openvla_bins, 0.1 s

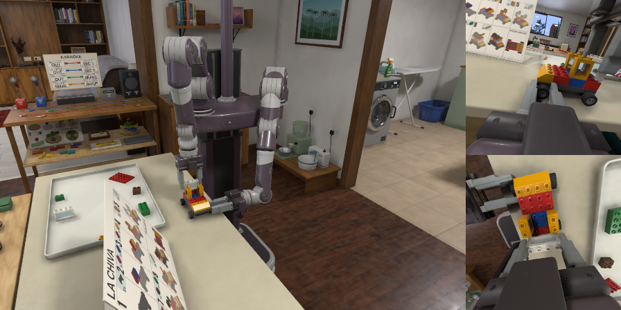R -166 112 1163, 0 92 40, -89 18 -41, 63. L -78 199 1122, -89 17 -42, -46 -36 81, 27. Base. Camera 662, 1 -91 -41

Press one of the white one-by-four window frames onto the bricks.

129 128 128 128 128 128 143 128 128 128 128 128 128 0 128 128 128
